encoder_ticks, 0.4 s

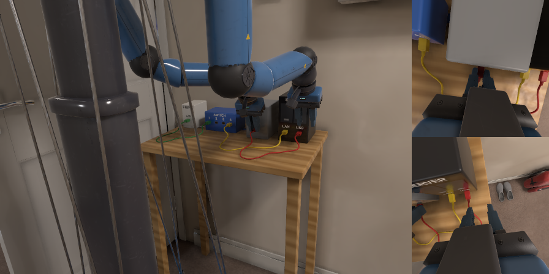R joints 13 -8 105 6 -74 -14, 469 -284 102, 41 0 -91, 1 -100 0, 33. L joints -43 16 69 -17 -68 47, 496 -89 55, 40 0 -92, 0 -100 0, 15. Torso joints 801. Base. Camera -493 -494 369, 80 51 -31, 52 -85 -6
2194,1959,3247,2111,1205,1892,33,1562,2229,2829,1857,1278,2582,15,801,0,0,2048

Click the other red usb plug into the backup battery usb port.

2194,1964,3241,2110,1205,1892,33,1572,2248,2797,1852,1297,2579,0,801,0,0,2048
